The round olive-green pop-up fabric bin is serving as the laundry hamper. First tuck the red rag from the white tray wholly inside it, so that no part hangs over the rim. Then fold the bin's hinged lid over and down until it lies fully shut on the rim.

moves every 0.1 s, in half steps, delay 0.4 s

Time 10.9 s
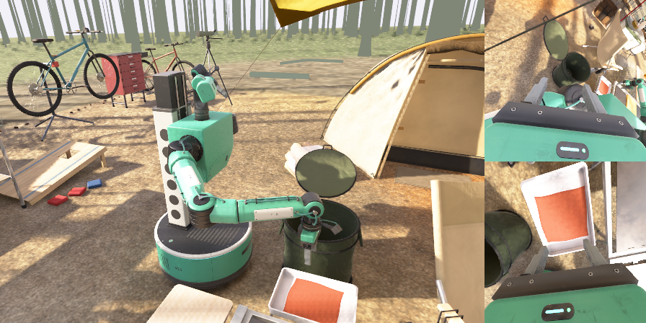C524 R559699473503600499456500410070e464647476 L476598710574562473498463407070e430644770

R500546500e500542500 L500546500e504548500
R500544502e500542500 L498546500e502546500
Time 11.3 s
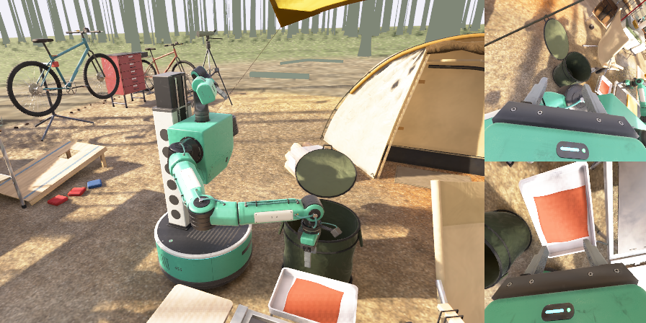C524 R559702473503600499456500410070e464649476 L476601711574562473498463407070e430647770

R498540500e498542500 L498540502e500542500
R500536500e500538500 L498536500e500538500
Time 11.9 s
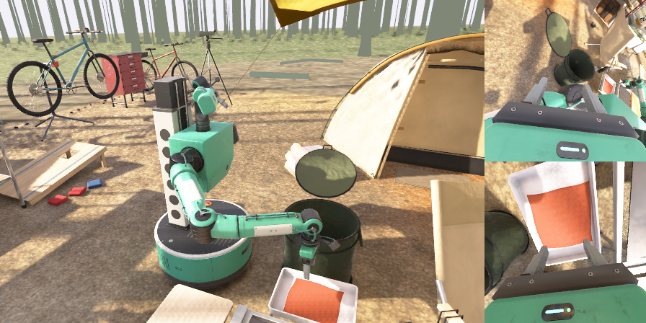C524 R559717473503600499456500410070e464663476 L476615711574562473498463407070e430661770

R500532500e500536500 L498534502e500536500
R500528500e500534500 L498530500e498532502
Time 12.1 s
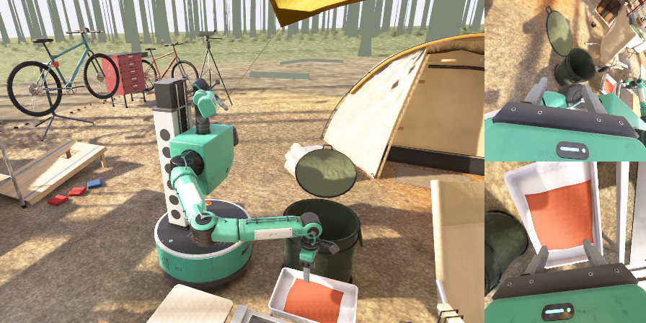C524 R559720473503600499456500410070e464666476 L476619710574562473498463407070e430664770

R498518500e500528498 L498520500e496520500
hold
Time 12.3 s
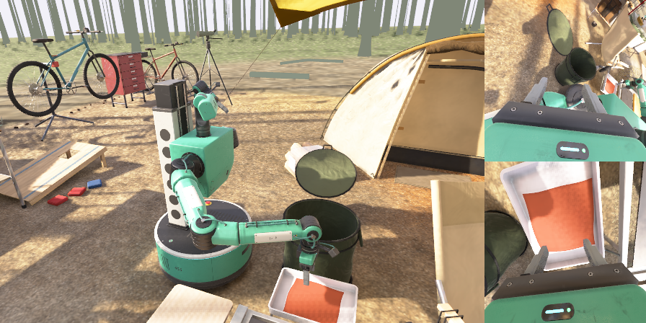C524 R559723473503600499456500410070e464670476 L476622710574562473498463407070e430668770

hold
hold
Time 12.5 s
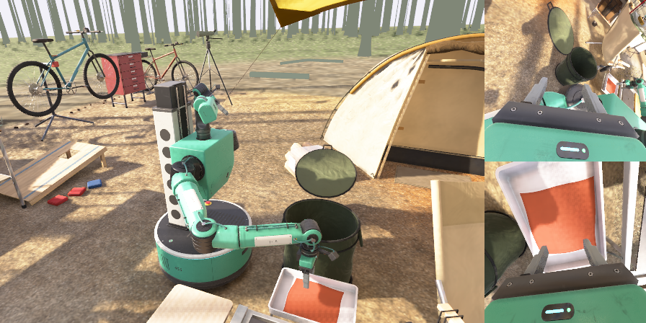C524 R559727473503600499456500410070e464674476 L476626711574562473498463407070e430672770

L500502502
hold
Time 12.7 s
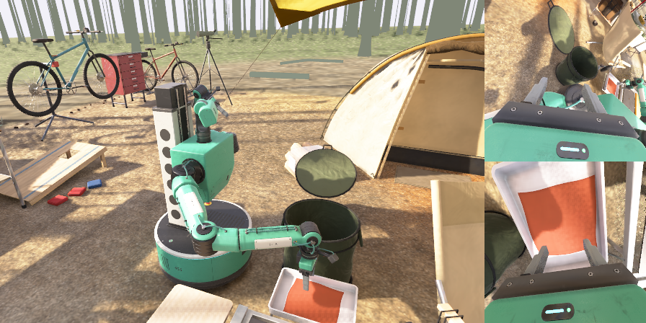C524 R559729473503600499456500410070e464677476 L476628710574562473498463407070e430674770

R500506502
R500516502
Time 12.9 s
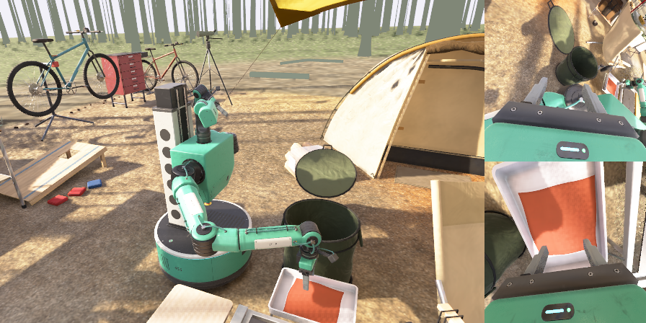C524 R559729473503600499456500410070e464677476 L476628710574562473498463407070e430674770

R500534502
R502558504
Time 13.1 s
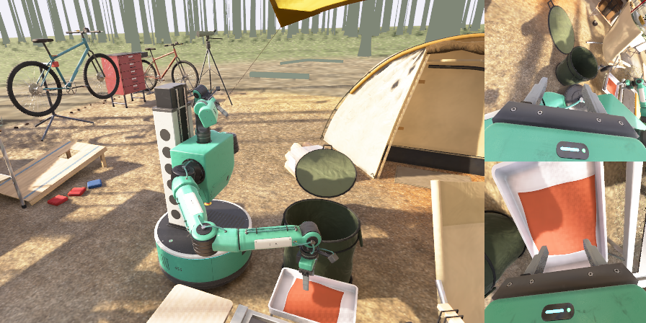C524 R559729473503600499456500410070e464677476 L476628711574562473498463407070e430674770

R502576506
R502576506498500498500
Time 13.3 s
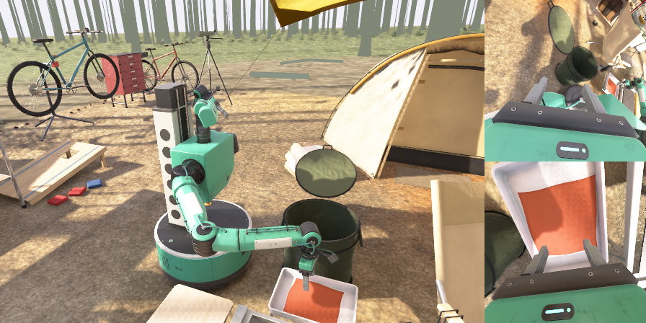C524 R559729473503600499456500410070e464677476 L476628711574562473498463407070e430674770

R502562504
R500544502
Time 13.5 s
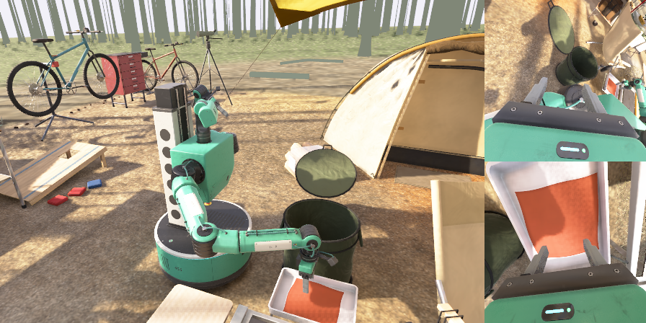C524 R559734474503600499456500410070e464679476 L476628711574562473498463407070e430674770

R500532500
R500522498
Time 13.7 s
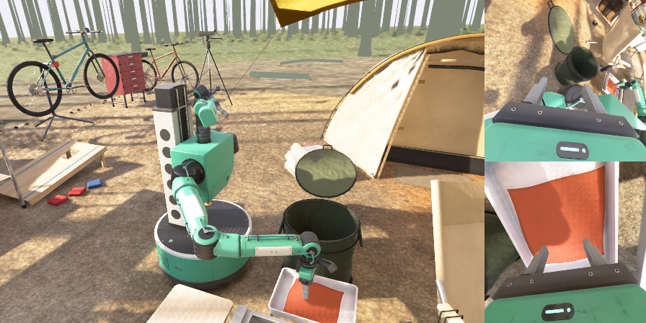C524 R559743474503600499456500410070e465682477 L476628711574562473498463407070e430674770

R500516500
hold
